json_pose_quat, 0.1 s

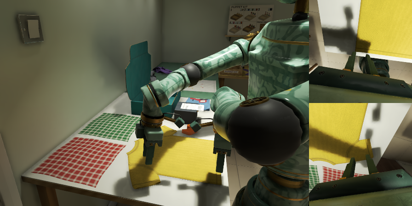R 527 85 860, 12 0 -99, -23 97 -2, 32. L 299 109 846, -1 0 -100, -33 -94 1, 28. Base. Camera 505 646 1266, 0 -93 -37, -100 0 0
{"right": {"position": [0.527, 0.085, 0.860], "rotation": [0.059, -0.115, 0.992, -0.005], "gripper": 0.032}, "left": {"position": [0.299, 0.109, 0.846], "rotation": [0.003, 0.986, -0.168, -0.007], "gripper": 0.028}, "base": [0.000, 0.000, 0.000]}

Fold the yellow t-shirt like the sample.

{"right": {"position": [0.530, 0.095, 0.847], "rotation": [0.065, -0.141, 0.988, -0.003], "gripper": 0.029}, "left": {"position": [0.299, 0.108, 0.836], "rotation": [0.003, 0.988, -0.155, -0.007]}}
